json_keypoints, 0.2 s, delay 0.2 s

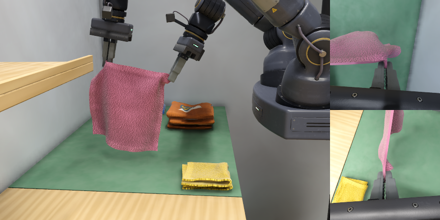R 432 112 1033, 48 17 -86, 33 -94 0, 3. L 619 119 1075, 19 1 -98, 98 -4 19, 3. Base. Camera 335 1107 1192, 11 -96 -25, -99 -11 -2
{"right": {"points": [374.7, 92.2, 1136.0, 428.7, 123.2, 1032.8, 436.2, 101.7, 1032.8]}, "left": {"points": [596.6, 117.5, 1192.6, 630.5, 118.3, 1076.9, 608.3, 119.2, 1072.6]}, "base": [0.0, 0.0, 0.000]}

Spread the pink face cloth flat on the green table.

{"right": {"points": [372.5, 86.1, 1166.3, 415.2, 113.8, 1057.2, 422.6, 95.1, 1057.1]}, "left": {"points": [595.4, 110.8, 1181.1, 630.0, 115.7, 1065.9, 609.7, 113.0, 1061.5]}}
